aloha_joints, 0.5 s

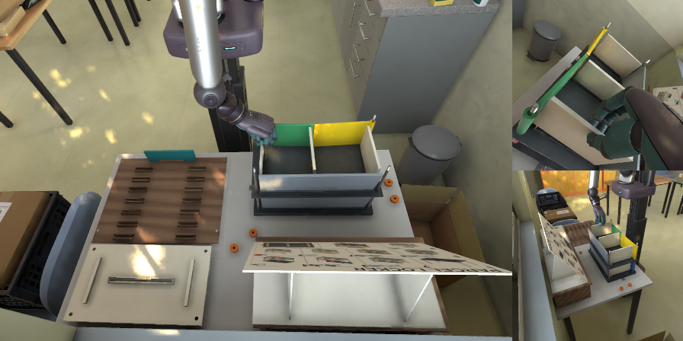R joints -17 50 -6 123 -88 -41 12, 348 174 247, 0 0 -100, -3 100 0, 3, tips 15 39 124, 23 57 125, 6 56 125, -10 40 59, -21 40 54. Torso joints 928. Base. Camera 921 216 917, -57 -7 -82, -3 100 -6
[-0.291, 0.880, -0.105, 2.141, -1.541, -0.716, 0.213, 0.03, 0.015, 0.039, 0.124, 0.023, 0.057, 0.125, 0.006, 0.056, 0.125, -0.010, 0.040, 0.059, -0.021, 0.040, 0.054, 0.928, 0.000, 0.000, 0.000]

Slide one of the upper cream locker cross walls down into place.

[-0.285, 0.871, -0.109, 2.143, -1.535, -0.715, 0.221, 0.00, 0.016, 0.052, 0.120, 0.023, 0.051, 0.123, 0.006, 0.051, 0.123, -0.010, 0.041, 0.056, -0.021, 0.041, 0.052, 0.928, 0.000, 0.000, 0.000]
